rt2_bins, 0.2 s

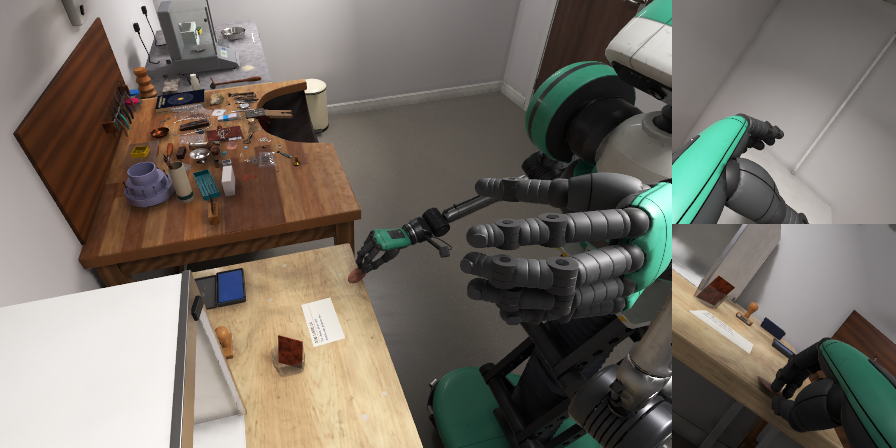R 432 -276 16, 64 8 -76, 76 9 64, 2, tips 15 42 123, 24 59 125, 6 60 125, -10 41 62, -21 40 56. L 499 266 660, 86 -50 -11, -50 -81 -31, 96, tips 15 12 123, 21 -106 124, 4 -106 125, -13 -107 122, -28 -104 102. Camera 645 467 854, -13 -74 -66, -97 22 -5

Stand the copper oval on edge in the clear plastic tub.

0 133 129 137 128 128 128 255 128 129 127 127 127 127 128 127 127 128 128 128 128 128 128 128 128 128 128 128 128 0 128 128 128 128 128 128 128 128 128 128 128 128 128 128 128
